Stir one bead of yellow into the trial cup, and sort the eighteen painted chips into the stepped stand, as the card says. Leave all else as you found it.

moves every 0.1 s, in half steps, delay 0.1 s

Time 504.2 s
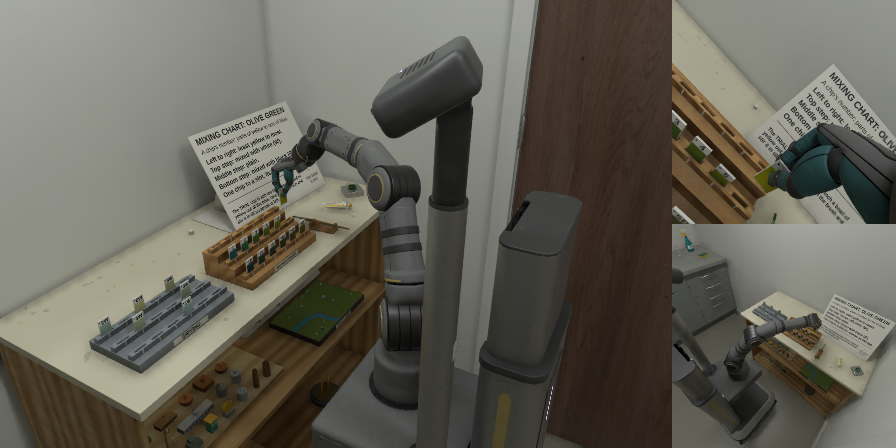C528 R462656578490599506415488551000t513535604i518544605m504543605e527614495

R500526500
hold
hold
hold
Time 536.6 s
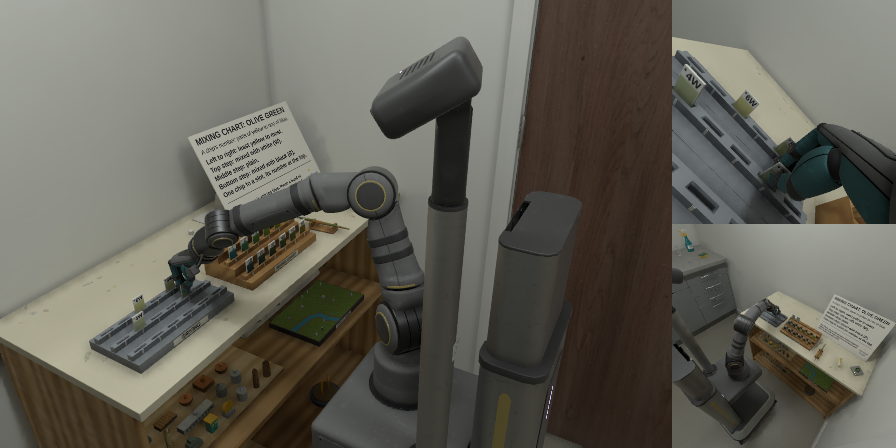C528 R412674500490599506415489551000t512534604i518542605m502543604e516609480

R501480502
R501456502
R502424506
R507402515
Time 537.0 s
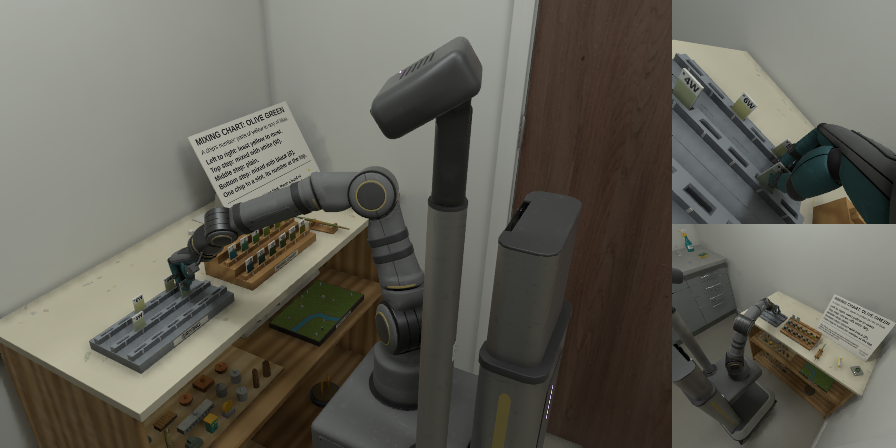C528 R412670500490599506415489551000t512534604i518542605m501543604e517608479

R515392537
R526394563
R537412593500500500500e525502520
R545432612e524506532
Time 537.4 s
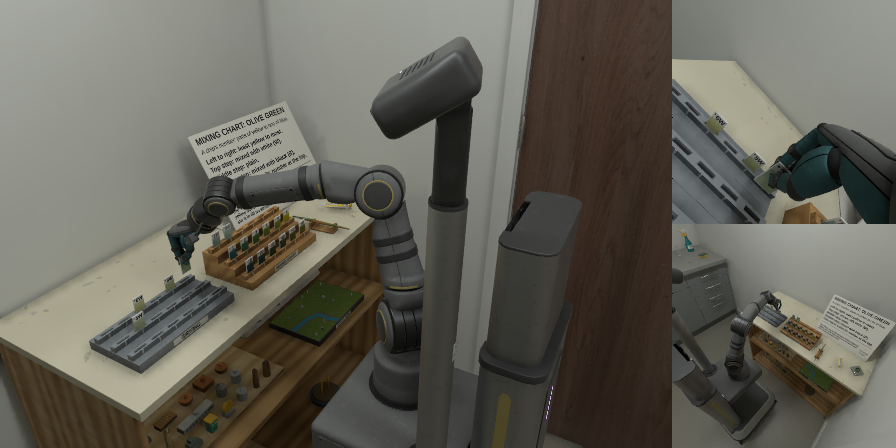C528 R415653506490599506415489551000t512534604i518542605m501543604e521608478

R549450625t504531482i497476486e524512545
R552458630e521516550
R553462632m503489493e519520555
R554464634e514524559
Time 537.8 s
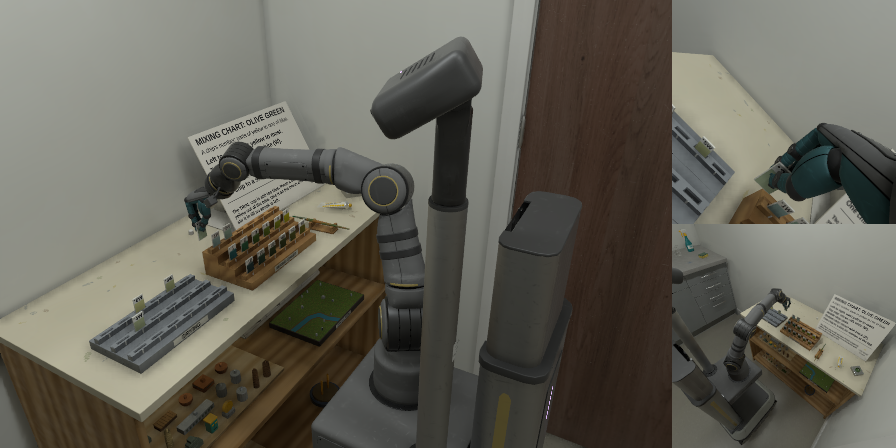C528 R423645526490599506415489551000t512534604i518542605m501543604e524610486

R554472634e510530562
R552486630502500501500e509534562
R545526612
R535564588
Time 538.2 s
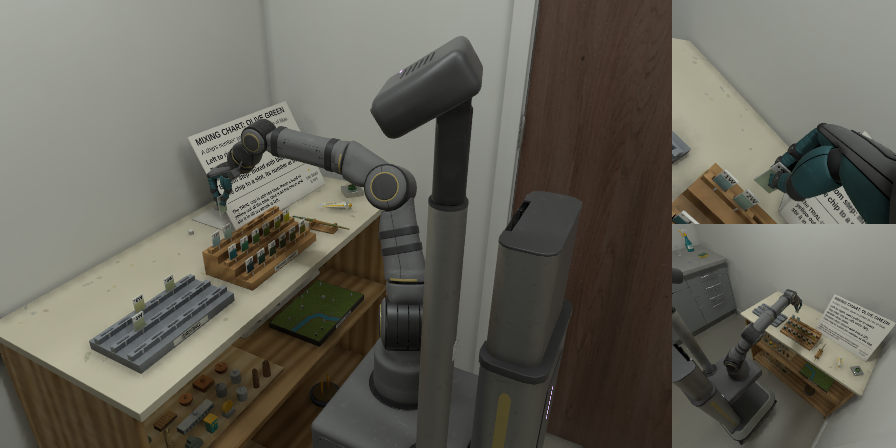C528 R431641547490599506415488551000t512534604i518542605m504543605e526615496

R521586554500500500500
R511582528
R503556510
hold
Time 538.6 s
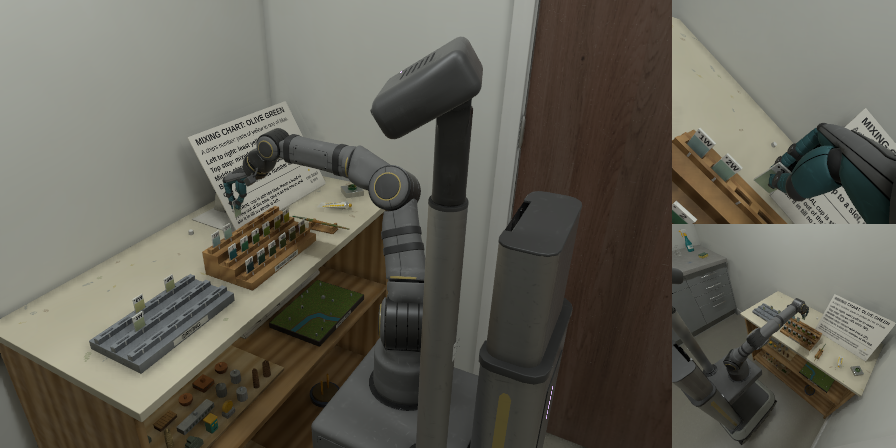C528 R435653556490599506415488551000t512534604i518542605m504543605e529617499

hold
hold
hold
hold
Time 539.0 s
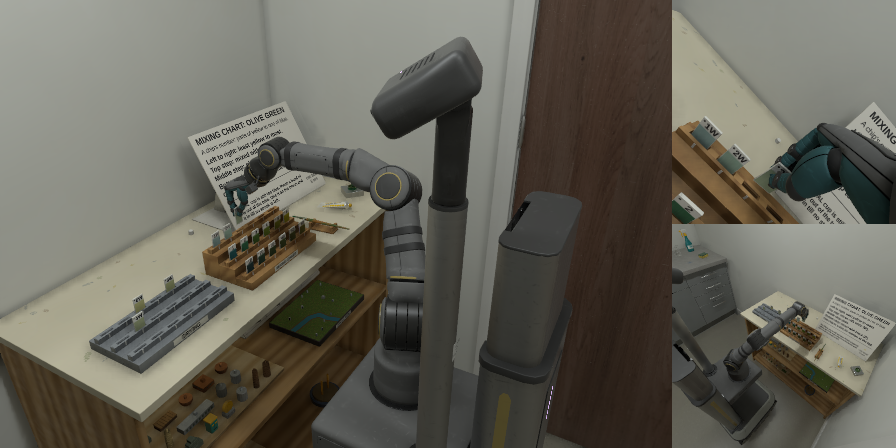C528 R435655556490599506415488551000t512534604i518542605m504543605e529617499

hold
hold
hold
hold
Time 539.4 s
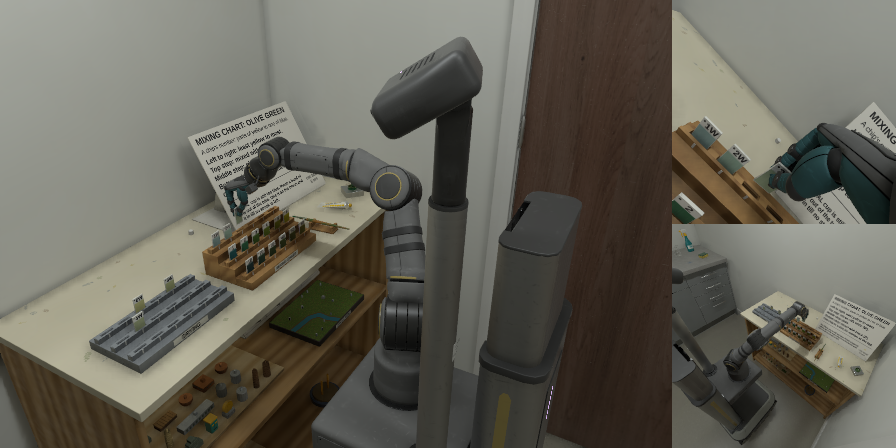C528 R435655556490599506415488551000t512534604i518542605m504543605e529617499

R498508501496508501500
R498518501494512502500
R498522501494512502500
R500520500
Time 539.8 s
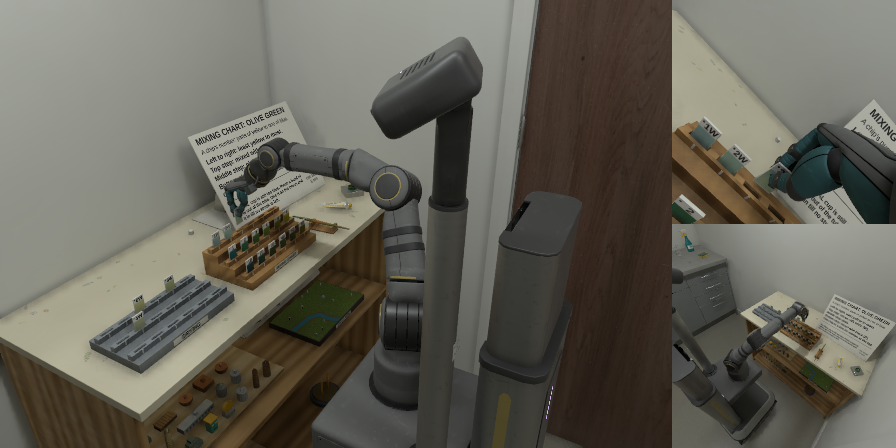C528 R435657556489599505417488554000t512534604i518542605m504543605e528617499

R500516500
R500516500
R500518500
R500518500
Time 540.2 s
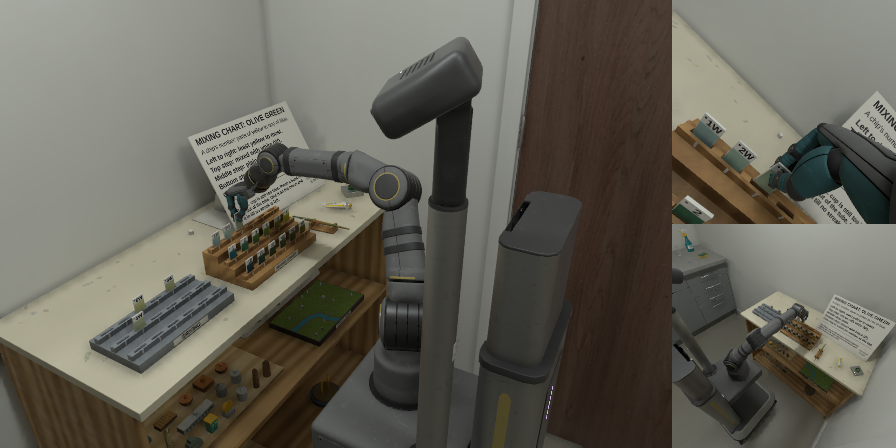C528 R435660556489599504418489556000t512534604i518542605m504544605e528617499

R501514502
hold
hold
hold
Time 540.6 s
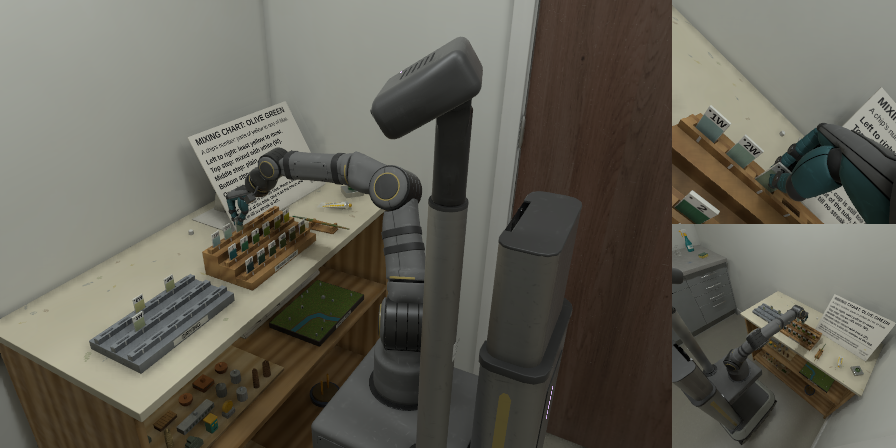C528 R435662556489599504418489556000t512534604i518542605m504543605e528617499

hold
R500504500
R500508500t504525488i498481490m500491495
R500508500t501509497i499493498m500497499
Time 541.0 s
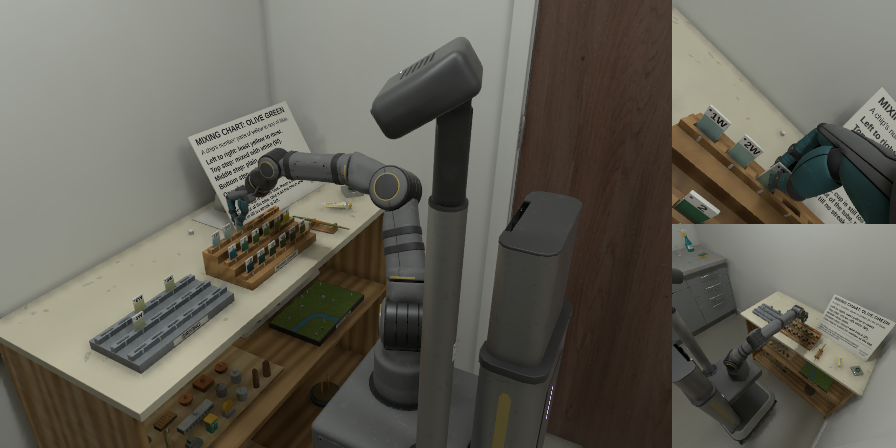C528 R435662556489599504418489556000t512534604i518542605m504543605e528617499

Rt500499500i500501500m500501500
Rt500499500i500501500
Rt500499500i501505501m500502500
Rt500499499i500504500m501503500
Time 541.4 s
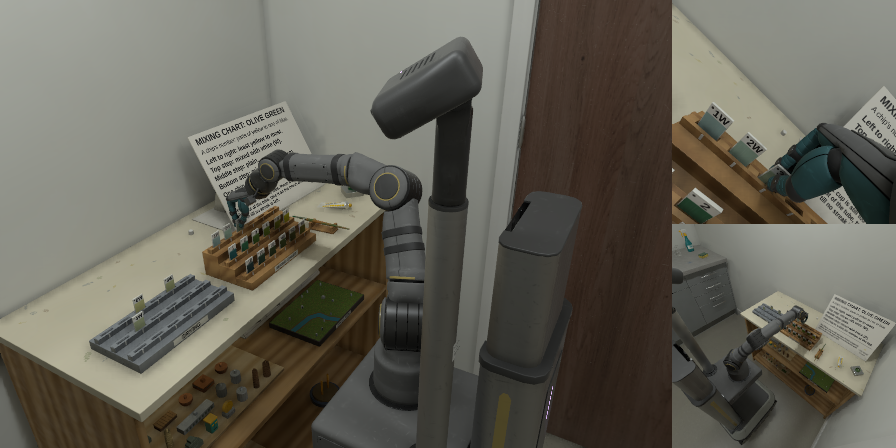C528 R435663556489599504418488556000t512530605i517542605m503544605e528617499

Rt500496499i500509499m501506500
Rt501493499i500515499m500507500
Rt501494500i500512498m500506500
Rt501497501i500506500
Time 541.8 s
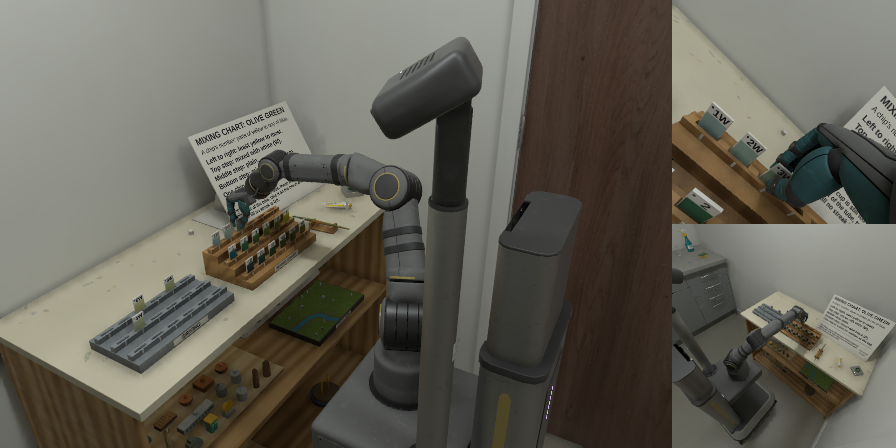C528 R435663556489599504418489556013t512526604i518552605m504551605e528617499

Rt500500501i500500501
Ri500498501
Rt500501500
hold
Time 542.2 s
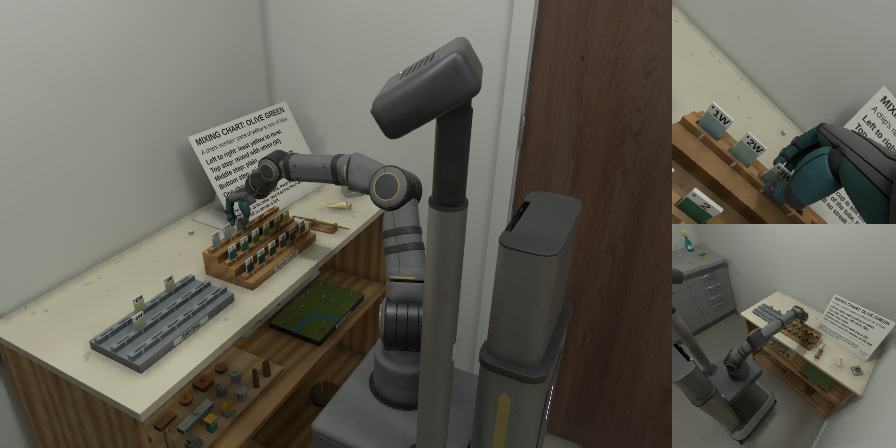C528 R435663556489599504418489556017t512525605i518554606m504553605e528617499

hold
R498482501
R498460501
R497432497
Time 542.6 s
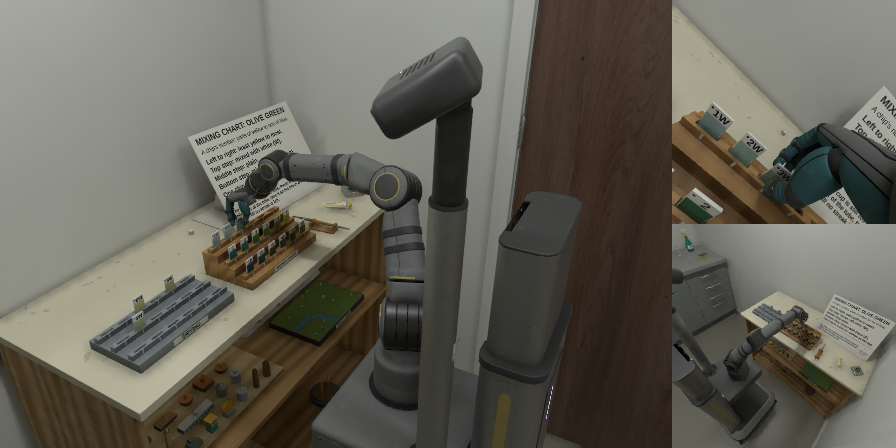C528 R435662556489599504418489556016t512525604i518554606m504553605e528617499

R495416491
R486410467
R473418439e484484474
R458450410
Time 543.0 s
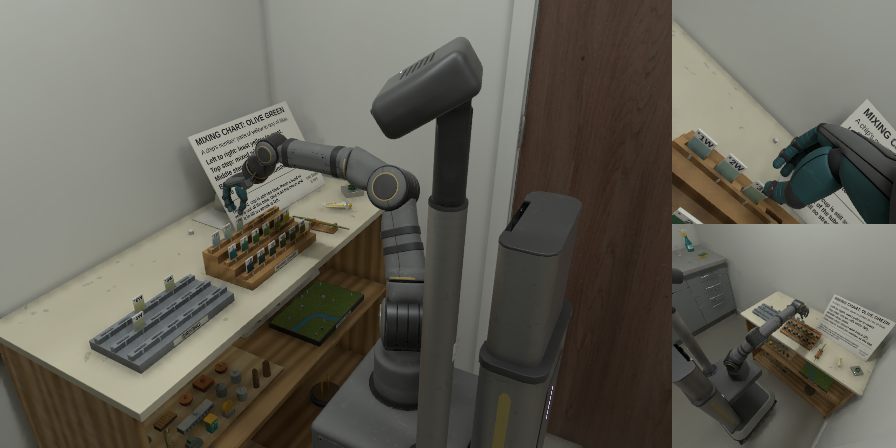C528 R433649554489599504418488556016t512525604i518554606m504553605e526615496

R450482392500498500500
R445510383
R444524379502496499500
R444528379
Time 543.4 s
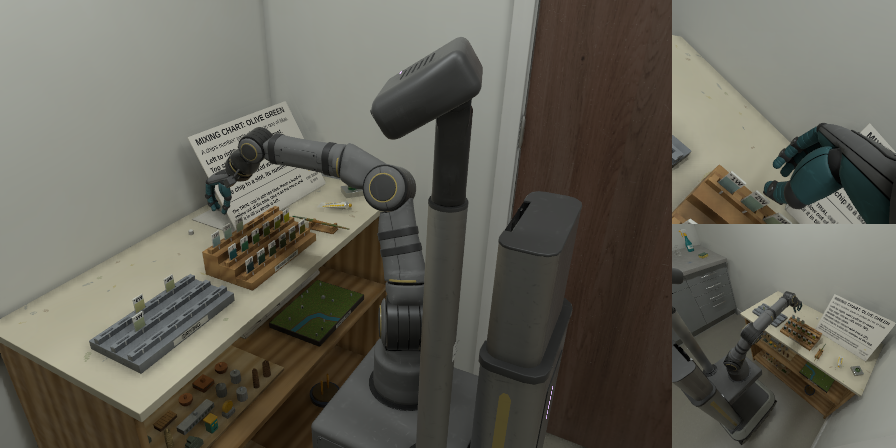C528 R425646537489599504418488555016t512525604i518554606m504553605e524611488

R444530379
R444530379499498498500
R444530379e470496478
R444530379499496498500
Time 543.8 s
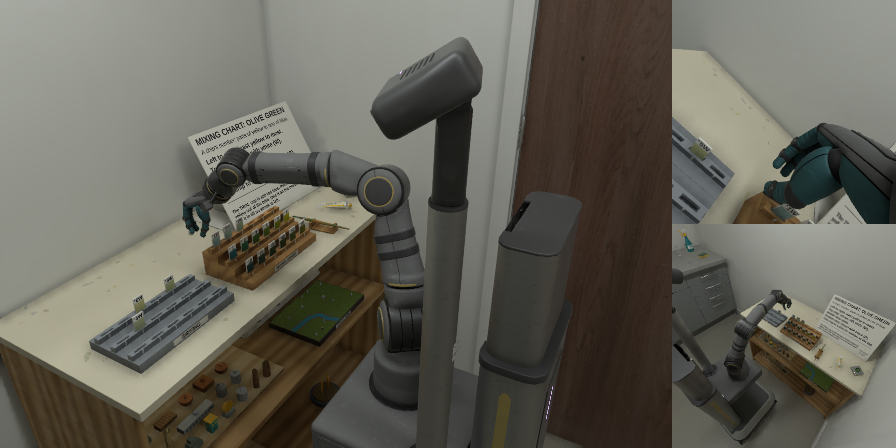C528 R416651517490599505417489554016t512525604i518554606m504553605e519609482

R445528381
R444530379
R444530379502498499500
R445530381502498499500
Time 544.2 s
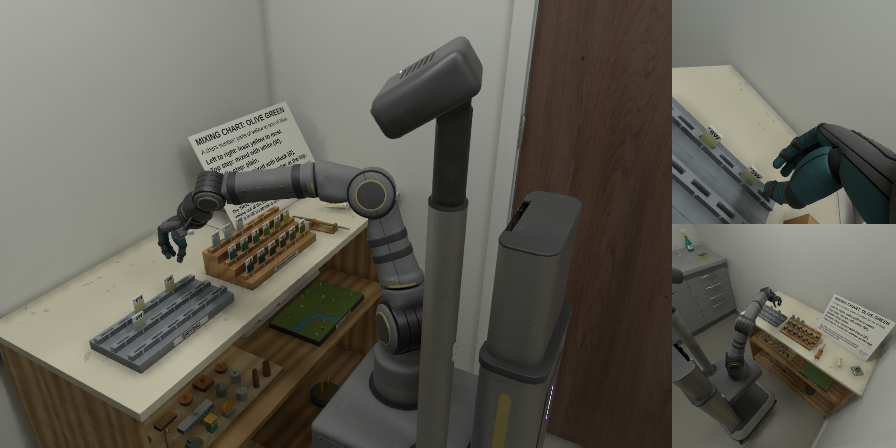C528 R407655497490599505416489553016t512525604i518554606m504553605e513610480

R447528387502496501500
R455528401
R462528417e452520494
R472528435500498500500
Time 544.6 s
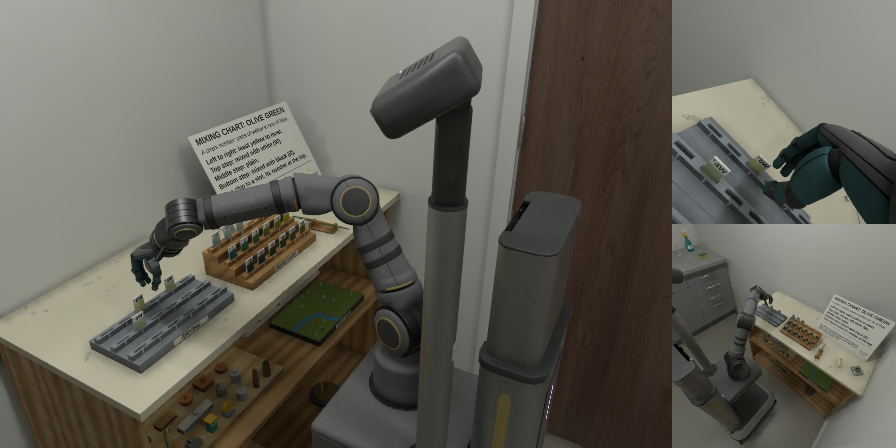C528 R399660480490599506415489551016t512525604i518554606m504553605e504613478

R477530453
R487522471
hold
hold
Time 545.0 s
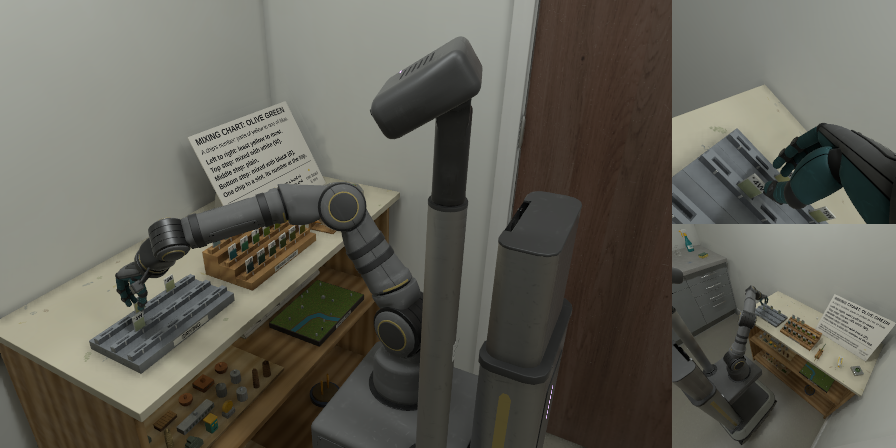C528 R395665472491599506415489551016t512525604i518554606m504553605e500615477

hold
hold
hold
hold
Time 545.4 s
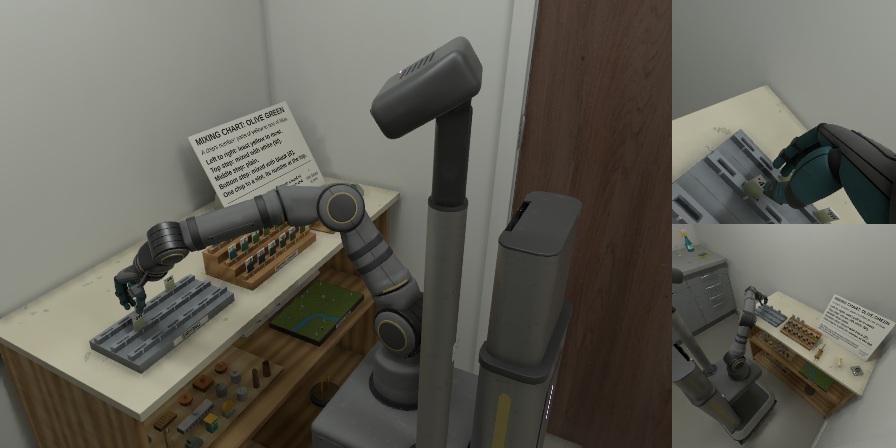C528 R395665471490599506415489551016t512525604i518554606m504553605e500615477

R501498504
hold
hold
hold
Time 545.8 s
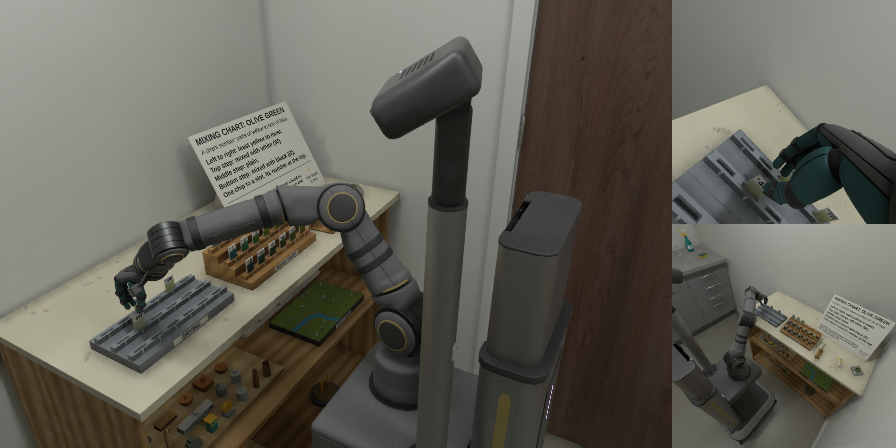C528 R395665472490599506415489551016t512525604i518554606m504553605e500615477

R501518502
R501536502
R501550502
R501550502
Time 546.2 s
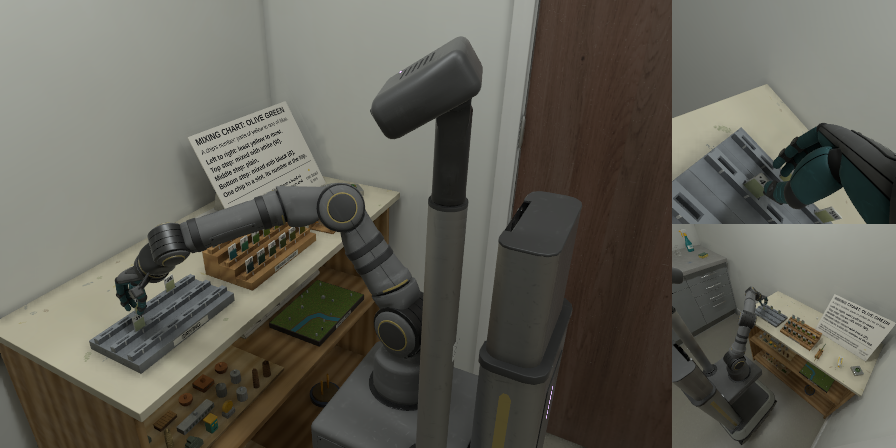C528 R395668472490599506415489551016t512525604i518554606m504553605e499615477

R501534502
hold
R501506502
Rt500503500i500496500m500498501
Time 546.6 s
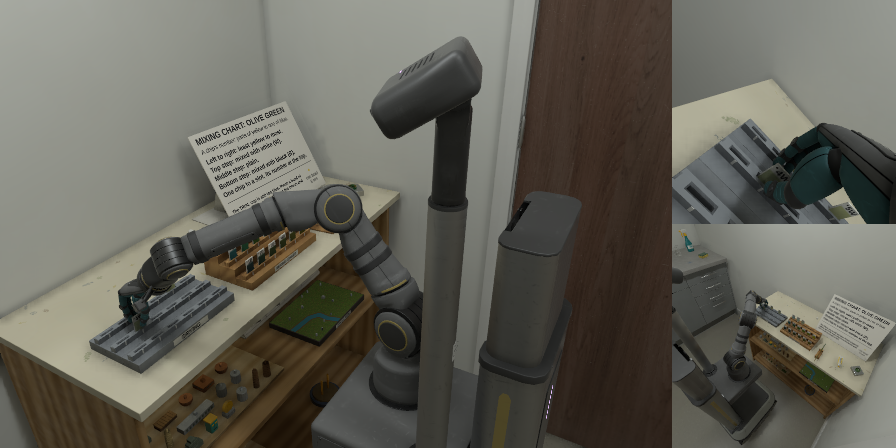C528 R395673472490599506415489551016t512525604i518554606m504553605e499616478

Rt500505500i500494500m500496501
Ri500494500m500496500
Rt500505500i500494500m500494500
Rt500505500i500494500m500494500
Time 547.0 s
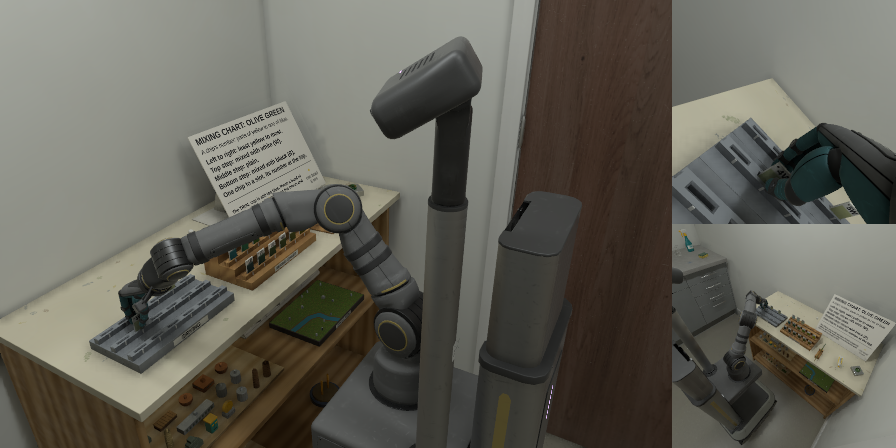C528 R395674472490599506415489551007t513529605i518548606m504550605e499616478

Rt500505500i500494500m500495500
Rt500505500m500495500
Rt501507498i500494498m500498499
Rt502520491i499486494m500494496
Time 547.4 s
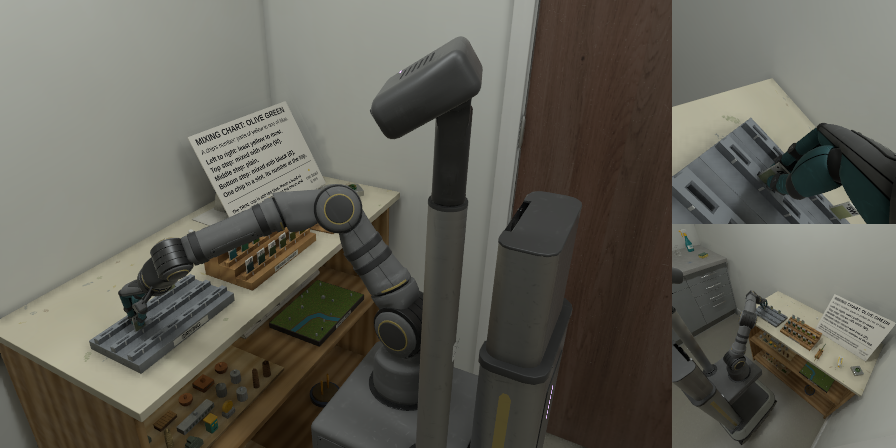C528 R395674472490599506415489551000t513532605i518544606m504544606e499616478

Rt504531482i498478488m500490493
Rt505533480i496477487m501489493
Rt505534479i493476486m502487493
Ri496475486
